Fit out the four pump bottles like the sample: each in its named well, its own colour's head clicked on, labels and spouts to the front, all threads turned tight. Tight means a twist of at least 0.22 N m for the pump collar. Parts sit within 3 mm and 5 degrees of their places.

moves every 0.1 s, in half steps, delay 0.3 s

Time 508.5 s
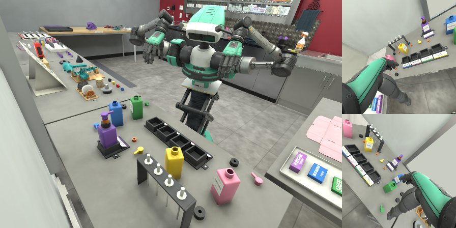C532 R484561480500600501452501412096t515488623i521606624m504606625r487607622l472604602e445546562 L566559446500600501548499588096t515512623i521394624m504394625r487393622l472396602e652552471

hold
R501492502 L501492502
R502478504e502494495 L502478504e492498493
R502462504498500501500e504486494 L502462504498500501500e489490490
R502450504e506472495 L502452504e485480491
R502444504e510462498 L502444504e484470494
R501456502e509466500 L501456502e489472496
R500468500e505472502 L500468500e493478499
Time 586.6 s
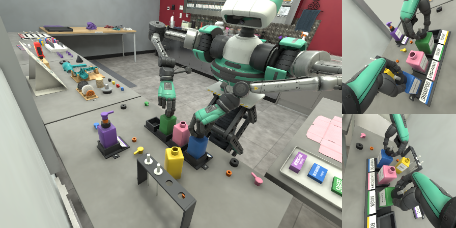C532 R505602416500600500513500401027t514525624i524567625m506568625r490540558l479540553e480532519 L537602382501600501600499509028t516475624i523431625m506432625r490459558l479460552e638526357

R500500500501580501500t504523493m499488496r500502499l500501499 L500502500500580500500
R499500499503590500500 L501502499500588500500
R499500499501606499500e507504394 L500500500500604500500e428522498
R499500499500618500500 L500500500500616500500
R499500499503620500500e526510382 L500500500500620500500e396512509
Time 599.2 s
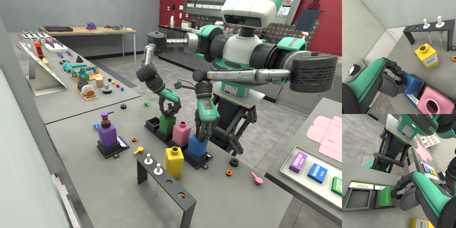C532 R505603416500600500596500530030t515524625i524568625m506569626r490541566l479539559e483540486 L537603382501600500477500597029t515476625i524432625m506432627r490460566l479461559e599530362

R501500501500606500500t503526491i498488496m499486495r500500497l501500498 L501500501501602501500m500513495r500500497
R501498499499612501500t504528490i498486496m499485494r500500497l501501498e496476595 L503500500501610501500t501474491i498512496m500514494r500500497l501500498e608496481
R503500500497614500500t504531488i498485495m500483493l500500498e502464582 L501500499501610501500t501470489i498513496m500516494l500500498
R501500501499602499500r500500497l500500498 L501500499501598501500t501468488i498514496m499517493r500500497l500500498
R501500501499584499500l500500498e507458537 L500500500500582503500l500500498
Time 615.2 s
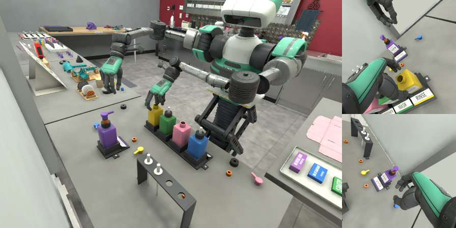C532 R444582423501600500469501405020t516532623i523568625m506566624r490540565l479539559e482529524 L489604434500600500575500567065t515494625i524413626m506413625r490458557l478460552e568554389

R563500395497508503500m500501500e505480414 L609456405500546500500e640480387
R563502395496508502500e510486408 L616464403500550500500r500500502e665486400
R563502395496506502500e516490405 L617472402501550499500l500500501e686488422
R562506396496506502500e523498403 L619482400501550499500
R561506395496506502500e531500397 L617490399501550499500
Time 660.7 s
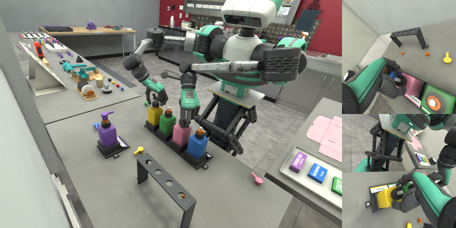C532 R488601433500600500600500508043t515517624i524575626m506576625r490540566l478539560e479538510 L521601399500600500481500598043t514482624i524424626m507424625r490460566l478461559e581529373

hold
L500498500500500500500
Rt500501500i500499500 Lt501499500i500501500
R500500500501502501500t500507500i500493500m500494500 L499498501500502500500t501494500i500507500m500506500
R500500500501504501500t500512500i500488500m500489500 L499498501500504500500t500488500i500512500m500511500
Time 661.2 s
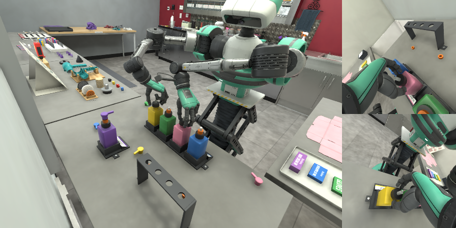C532 R488601433500600500593500536043t515517624i524575626m506576625r490540566l478539560e480537501 L521602399501600500455500589043t514482624i524424626m507424625r490460566l478461559e576528378

R501500499500510500500t500512500i500487500m500488500 L500498503499510501500t500488500i500513500m500512500
R500500500500520500500t500502500i500499500m500496500 L501500501500520500500t500496500i500506500m500504500
R501500501500542500500t501509497i499497498m500499498r500500499l500500499e497498533 L503500500500542500500t500495499i499503499
R501502501500570500500t503518495i498494497m500495497r500500497l501500497 L500502500500568500500t500485496i499506498m499505497r500500498l501500498e529478478
R500500500500590500500t504523493i498490497m500492496 L500502500500588500500t501477493i498509497m499509496r500500497
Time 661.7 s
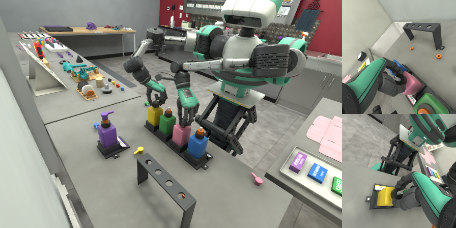C532 R488601433499600501595500531030t514523625i524567626m506568626r490540566l478539560e480537501 L521601399500600499460501592029t515477625i524434626m507431626r490460566l478461559e576528378

R500498500499602501500r500500497l501501497 L501500499500600497500t500477492i498511496m499510496l501499497e558466462
R501500501499608501500i499488497m499490497r500500497l501500498 L501500499501606499500t500478493r500500497
R501500501500608500500l500500498e520494596 L501500499500606500500r500500497l501500498e581480458
R500500500499604499500r500500497l500500498 L501500499500602500500i499511497r500500497l500500498
R500500500499598501500 L501500499500596500500r500500497l500500498e582492465
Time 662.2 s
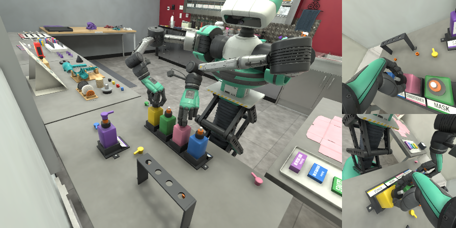C532 R488602434499600501591502459028t515525624i524568625m506569625r490540562l479540556e480537517 L520601399501600500530500595027t516475624i523434625m506432625r490460563l479460557e585522371

R500500500499592501500r500501497l500501498e520490552 L501500499503590500500
R501500499500586500500 L499502499503584500500t499479494r500499497l500499498
R501500499500582500500 L498500496501582501500
R503504500500576500500r499501499l500501498 L500504497501576499500e532490495
R500500500500568500500 L500502497501566499500t499479494m501510497r499499499l500499498e516476504
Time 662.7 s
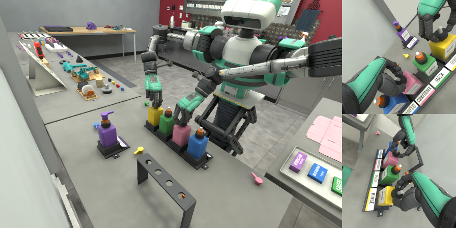C532 R488602434499600501524501403028t515525624i525567625m505569625r490540558l479540553e485536537 L521601399501600500593499537027t516475624i524434625m505432625r490460559l479460554e606519362

R500500500500562500500 L498502496501558501500
R500500500500560500500r500501499 L496502496501556501500e510514493
R499500499501562501500 L497500494501560499500r500498499e511560480
R500500497501564501500 L498502496501564499500e512590476
R501500499500566500500e482500450 L500502497503566500500e504602481
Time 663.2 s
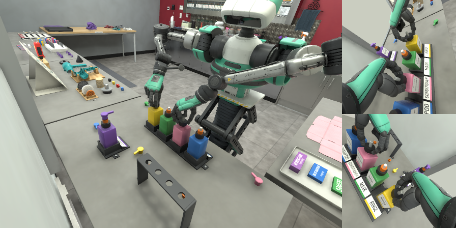C532 R489602434500600500462501407028t515525624i525567625m505569625r490541557l478541551e486535539 L521601399500600500597500474027t516475624i524434625m507431625r490458557l478458551e613516361

R500500500500576500500 L500502497501574499500
R500502500501592499500 L500502497500590497500
R499500499501604499500e481492389 L499502499500604500500
R499502499501610499500 L499502499501610499500
R499500499503610500500e497504393 L499500499501610499500
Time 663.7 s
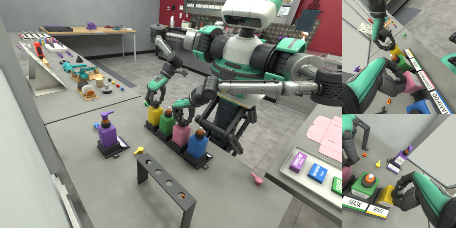C532 R489602433500600500414500448028t515525624i525567625m505569625r490542556l478541551e482535528 L520601399500600500563500422027t515475624i524434625m507431625r490457556l478458551e614535356

R500502500503610500500e506482401 L499500501500608497500
R500500500503598500500e513460416 L497500503499596499500
R500500500503576500500e517458439 L499500501499576499500e432488543
R501500501500548500500e512472464 L500500500499550499500
R501498501500522500500
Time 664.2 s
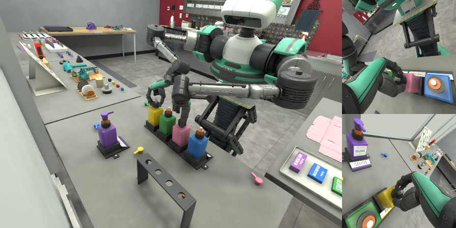C532 R489602433500600500410500543028t515525624i525567625m505568625r490542556l478541551e480533501 L520601399500600502471502404027t515475624i524434625m507431625r490457556l478458551e593543364

Lt498485496i499507498m499507497
L499498499497500500500t498483495i499508498m499508497
Lt498485496i499507498
R500500500t501511498i499494499m500495499 L500500500t500492498i499504499m500504499
R500500500500498500500t499500500i500499500m500499500e501488501 Lt501500500i499500500m501500500
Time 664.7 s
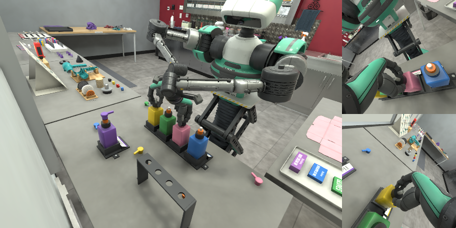C532 R489602433499600500426499568028t515525624i525567625m505568625r490542556l478541551e482527492 L520602399501600502444502417027t515475624i524434625m506431625r490457556l478458551e584542370

R500500500500492500500t500499500i500501500m500501500e503478503 L500500500500492500500t501501500i500499500m501499500
R500500500500482500500t500499500i500502500m500502500e504478501 L500500500500482500500t501501500i500498500m500498500
R500500500500460500500t500499500i500502500m500503500 L500500500499460501500t500501500i500498500m500498500
R503500500500434500500t500498500i500503500m500503500 L500500500499434501500t501502500i500497500m500497500e553498464
R504500501500412500500t500495500i500506500m500505500r500500503l500500502 L503500500500412500500t500505500i500491500m500495500r500502503l500501503
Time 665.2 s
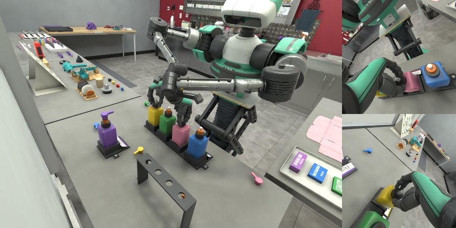C532 R488602433499600500423500564031t515523624i525569626m505569625r490542556l478541551e483525491 L520602399501600501448502415031t514477624i524433625m507430625r490457556l478458551e584542370

R503498500499400499500i499505500r500499504l500499503 L503500500500400500500m500496500r500501503e585490456
R501498501499394499500m501503500r500497505l501498506 L501500501500394503500t500503500i500495500r500502506l501502506
R501498501500392500500r500499505 L501498501500392503500r500501503l500501503e590472469
R501500501500398500500r500500504l500500503e505528614 L501498501501398501500i500501500
R501498501497410500500r500501503l500500502e509546607 L500498503501410501500r500500502l500500502e553448490
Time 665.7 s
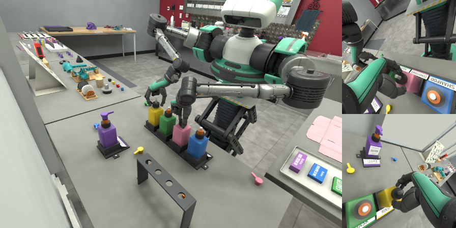C532 R489602433501600500400501498042t515519624i524575626m506575625r490541559l478541553e482522504 L520602398501600500516500401043t515482624i524424625m507424625r490458559l478460553e598541361

R499500501497420500500r500500502l500500502 L500500503500420503500e528432502
R496498502499426499500r500500502 L500498500499426501500r500500502
R499500501499432499500 L503500500500432500500r500500502l501500502e506452508
R497498500499436499500 L501500501501436501500r500500502e504490501
R499500501500436500500 L501500501501436501500e505526494
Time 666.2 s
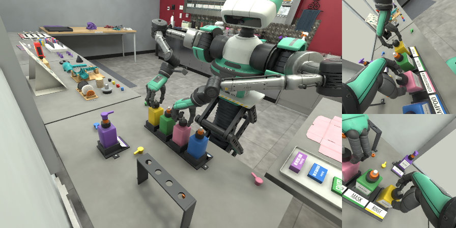C532 R489602433500600501436501423043t515518624i524576626m506576625r490540565l478540559e483529530 L520602399500600500584500446043t515483624i524424625m507424625r490459563l478461558e615529357

R497500500500430500500 L500500500500430500500r500501501e497550492
R497500500500426500500e499512504 L499498499500426500500r500501501
R497498500500424500500 L497496497499424501500
R497500503500420500500 L497498500499420501500
R497498500499416499500 L499498501497416500500
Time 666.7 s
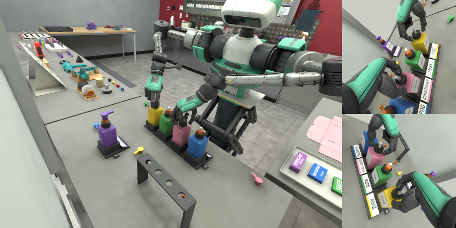C532 R489602434500600502486502401043t515518624i524576626m506576625r490541566l478540559e486531539 L521602399501600501600499498043t515483624i524424625m507424625r490459565l479461559e616528357

R500500500499408499500e482542455 L501500501499408499500
R501500499500398500500 L500500500500400500500
R501502501500390500500 L499500501500394500500e404508547
R501498499499388499500e482504406 L501504501499392499500e407508552
R499498499500390500500 L500500500499392499500e418498555
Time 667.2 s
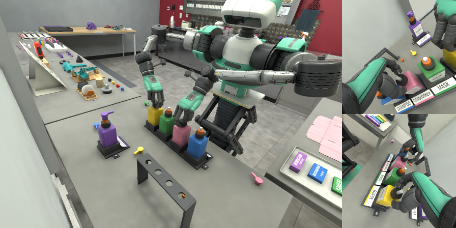C532 R488602433499600502557502418043t515518624i524576626m506576625r490541566l478540559e483536532 L521602399500600500574500567043t515483624i524424625m507424625r490460566l479461559e602532360

R499496499500392500500 L501498501499394499500e431484556
R503502500501408501500 L503500503500410497500e448484547
R501498499501432501500e504488438 L500498503500432500500e463484536
R500500500501460501500 L500498500500460500500
L500498500
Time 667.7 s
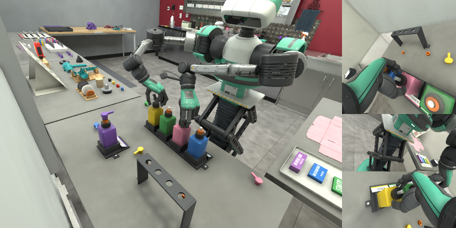C532 R488602433500600500600500503043t515518624i524576626m506576625r490541566l478540559e479539509 L521602399500600500487500599043t515483624i524424625m507424625r490460566l479461559e581532373

R499500501
hold
hold
hold
R501500499t500505500i500495500m500495500 Lt500495500i500505500m500504500
R503500500500504500500t500510500i500489500m500490500 L500500500501504499500t500490500i500510500m500510500
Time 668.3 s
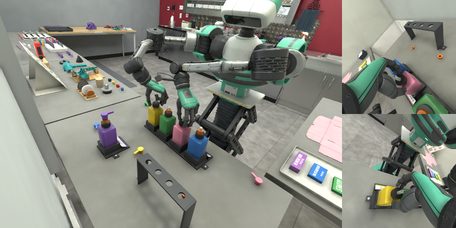C532 R488602433500600501594500535043t515518624i524576626m506576625r490541566l478540559e480538501 L521602399501600500455501589043t515483624i524424625m507424625r490460566l479461559e576530377

R503500500500514500500t500512500i500487500m500488500 L500500500501514499500t500488500i500512500m500512500
R501498501500528500500t500510500i500493500m500492500 L501500499500528500500t500489500i500506500m500511500e508486494
R500500500500552500500t501504499i499496499m500498499 L501500499500552500500t500497499i499502499m499502499
R500500500500578500500t502513496i498494497m499496497r500500498l501500499e498500564 L500502500500576500500t501488496i499505498m499504497r500500498l500500499
R500500500500596500500t503521493i498489496m499491495r500500497l501500497 L500502500500594500500t501479494i498508498m499508496r500500497l500500497e549470466
R501500501500604500500t504523493i498488496m499490496e508494593 L501500499500604500500t501477493i499510497m500509496r500500497
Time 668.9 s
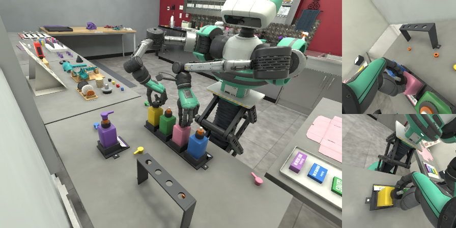C532 R489602433499600501598500521029t514523626i525567627m507567627r490541566l478540559e479538503 L521602399501600500469500595029t515477626i524433626m507432627r490460566l479461559e577529377

R501498501499608501500r500500497l500500498 L503500500501606499500m500510496r500500497l501499497
R501498501499608501500r500500497l500500498 L501500499501606499500i499511497m500510497r500500497
R501500499500602500500l500500498 L501500499501600501500t500479494r500500497l501499498
R501500499500594500500r500500497l501501498e522492562 L501500499501592501500r500500497l500500498e580494471
R501500499499588501500 L500502497501586501500
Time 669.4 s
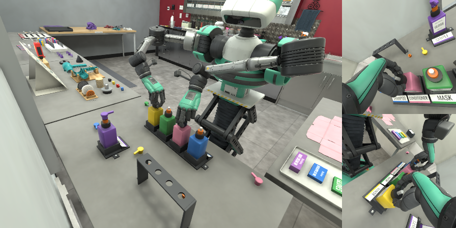C532 R488602434499600502577502436028t514525624i524567625m506567625r490540562l479540556e481537524 L521602399501600500555499583027t516475624i524434625m506432625r490460562l479460556e591522368

R501500501499584501500r500501497l500501498 L500502497503582500500r500499497l500500498
R501500501500582500500 L500502497503580500500e544490492
R501500499500574500500 L500502497503572500500e521472504
R501500499500566500500r499501499l500501498 L498502496503564500500r499499499l500499499
R501500499501562501500 L498502496500558500500
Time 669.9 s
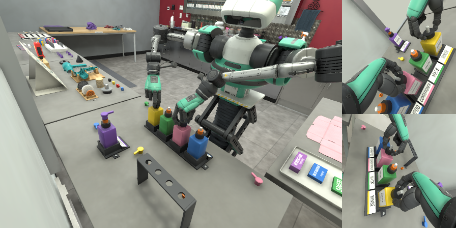C532 R489602434500600501505501400028t514525624i524567625m506567625r490541558l479541553e486536539 L521602399501600500599499516027t516475624i524434625m506432625r490460558l479460553e610521360

R500500500501562501500 L497502494500558500500e510536487
R500500500500564500500i499487497r500501499 L497502497501562499500t499479493r500498499l500499499e513580477
R500500497500566500500 L498502496501564499500e509598479
R501502499501570501500 L500502497503568500500e494594489
R500502500501584501500 L500502497501582499500
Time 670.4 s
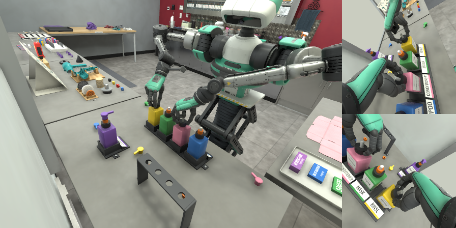C532 R489602433500600501453501412028t514525624i524567625m506567625r490542557l478542551e485536537 L520602399500600500593500464027t516475624i524434625m506432625r490459557l478459552e614520359

R500502500501600499500 L500502497503598497500
R499502499501608499500 L499502499503608497500
R499500499503608500500e494504387 L499500499501610499500e408524534
R500500500503608500500e501494397 L500500500500608497500
R503500500501606499500e511470403 L499500501500604497500
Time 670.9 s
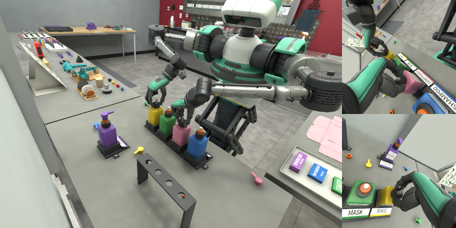C532 R489602433500600499403500475028t514525624i525567626m506567625r490542556l478542551e480535520 L520602399500600501538501408027t515475624i524434625m506432625r490457556l478458551e609540357

R501500499501588499500e513460425 L499500501500586497500e424494546
R500500500503564500500e514466447 L499498501499564499500
R501498501501536499500 L500498500499534499500
R501498499 L500498500499512499500
hold
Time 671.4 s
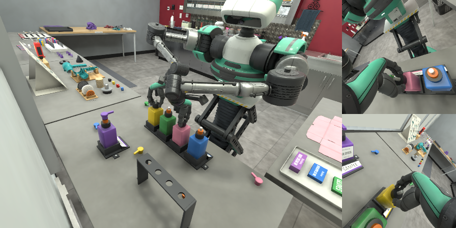C532 R489602433499600499419500559028t514525624i525567626m506567625r490542556l478542551e481531495 L520602399501600502453502412027t515475624i524434625m506432625r490457556l478458551e587543368

hold
R500500500500498500500t503517496i498490497m500493498e503488497 L500500500t500484496i498508498m500508497
R500500500500494500500t501506499i499497499m500498499e503482500 L500500500500496500500t500495499i499503499m500503499
R503500500500486500500t500499500i500501500m500501500e504474501 L500500500500488500500t500501500i500499500m500499500
R503500500500472500500t500499500i500501500m500501500 L500500500499474501500t500501500m500499500
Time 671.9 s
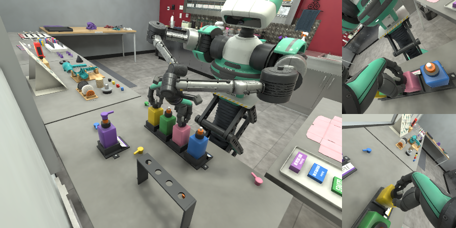C532 R489602433500600500426500567028t515525624i525567626m506567625r490542556l478542551e482529492 L520602399502600502444502417027t515475624i524434625m506432625r490457556l478458551e583543370

R501500499500448500500t500498500i500501500m500502500 L500500500499448501500t500501500i500498500m500498500e540494472
R501500501501424499500t499498500i500502500m500502500 L500500500499422501500t501502500i500497500m500498500
R501498501500404500500t499495500i500507500m500506500r500499501l500499501 L501500499499404501500t501505500i500492500m500495500r500501501l500501501
R503498500500396500500t500495500m500506500r500497503l501497503 L503500500500396500500i500492500m500495500r500501502l501502504e589488458
R503498500500392500500t500497500r500498506l500499504 L501500501501392501500t500503500i500495500r500502506l500501503
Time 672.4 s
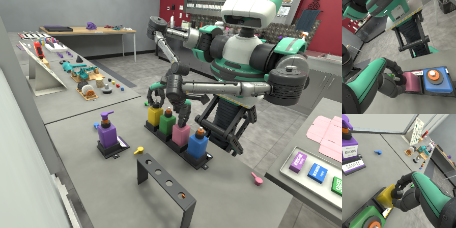C532 R489603433500600500409500542032t515522624i525570626m506570625r490542556l478542551e482524494 L520602399501600501470501405032t514478624i524432625m506429625r490457556l478458551e588542367

R501498501499394499500i499501499l500499503 L501498501500392503500r500501504l501502505e583466474
R501500501499404499500r500500503l500499505 L501500501501402501500i499500500r500501507l500500503
R499498501497414500500m501500500r500500502l501499504e514542599 L500498503501414501500l500500503e544440494
R499498501497420500500r500500502l501500504 L500498500499422501500r500501503l500500502
R497500503499428499500r500500502 L500498500500428500500r500500501
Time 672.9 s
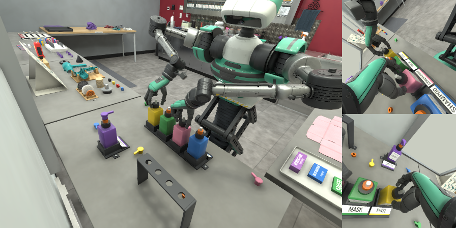C532 R489602433500600501409501459043t515518624i524576626m506576625r490540561l478540554e481524518 L520603398501600500552500415043t515482624i524424625m506424625r490459561l478460555e610538357

R497500500499432499500r500500502 L503500503500432500500r500500501e503470503
R497500500500434500500r500500502 L503500503500434500500l501500501e506514497
R499500501500432500500 L500500500500430500500e503548491
R499498499500428500500 L497498497499426501500e489548495
R497500500500424500500 L499500499499424501500l500501501
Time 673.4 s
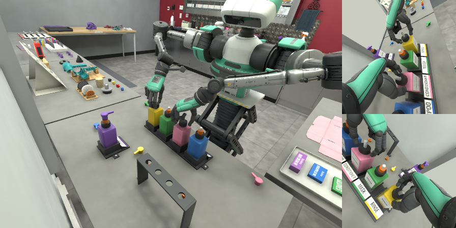C532 R489603433500600501464501407044t514517624i524576625m507576625r490540565l479539559e485531537 L521603399501600500597499475043t515482624i523424625m506424625r490460566l478460558e616524358

R496498502500420500500 L499498501499422501500
R497498503499418499500 L499498501500418500500
R500500500499410499500e483550462 L500500500499412499500e423502523
R500500500500400500500 L500500500499402499500e410498534
R499502501501392499500 L500500500499394499500e404498544
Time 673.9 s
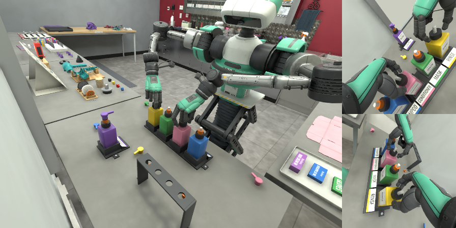C532 R488602434499600502531502405044t514517624i524576625m507576625r490540566l479539560e485532537 L521602399500600501591500542043t515482624i523424625m506424625r490460566l479461560e611533357

R500498497499390499500 L500500500499392499500e405508551
R501498499499390499500 L500500500499392499500e413488558
R501498499500390500500 L501500501499392499500e421480560
R501498499501402501500 L501496501499404499500e441484551
R500502500501424501500 L501500501500426497500e460484539
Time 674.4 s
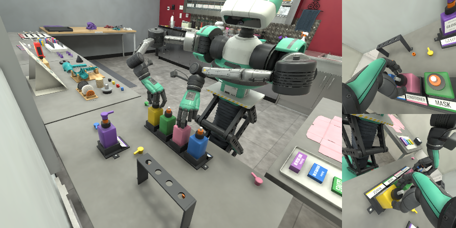C532 R488603433499600501595501468044t514517624i524576625m507576625r490540566l479539560e480539520 L521603399500600501522499598043t515482624i523424625m506424625r490460566l479461560e590534366

R499498499501450501500 L500498500501452499500e473482529
L501498501500478500500
hold
hold
L500500500
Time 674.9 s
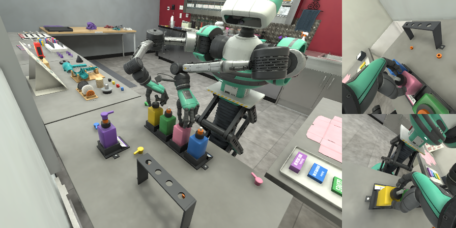C532 R489603433500600501593500536044t514517624i524576625m507576625r490540566l479539560e480539501 L521603399501600500456500590043t515482624i523424625m506424625r490460566l479461560e576529377

Rt501506500i500495500m500495500 L500500500500502500500t500495500i500505500m500506500
R500498503499502501500t501511500i500490500m500489500 L499500501500504500500t500489500i500511500m500511500
R500498503499508501500t500512500i500489500m500488500e499494510 L499500501500510497500t500489500i500512500m500512500
R500498503499520501500t500510500i500490500m500493500e499492518 L501500501500520497500t500490500i500510500m500506500
R500500500500540500500t501507498i499500500m499499499r500500499l500500499 L501500501500540500500t501494498i500501499m500503498r500500499l500500499
R501502501500566500500t502516495i499497498m499496497r500500497l500500497 L500502500501564501500t501485496i499503498m500506497r500500497l501500497
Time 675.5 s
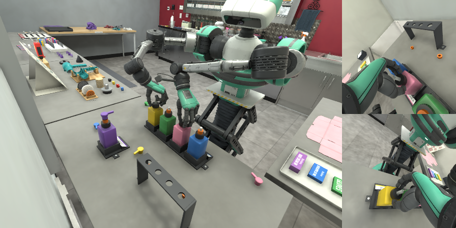C532 R489603433499600501594500535033t515523624i524571625m507571625r490540566l479539560e480539501 L521602399501600500457500590033t515478624i523429625m506429626r490460566l479461560e576529378

R501502501500588500500t504522493i498493497m499492496e499500574 L500502500500586500500t501482494i499505497m500508496
R500500503499602499500t504520494r500500497l501500497 L501500499500600500500t499487496i499505498m500507497r500500497l501499497e558466462
R500500500499608499500t503521494i499488497m500488496r500500497l501501498 L501500499501604499500t499486496i499506498m500508497r500500497l501499497
R500498500499608501500l501501498 L501500499501606499500t499483496i499507499m500509497r500500497
R503500500500606500500r500500497l500500498e514500555 L501500499503602500500t500481495i499508498m500510496r500500497l500500498e585488456
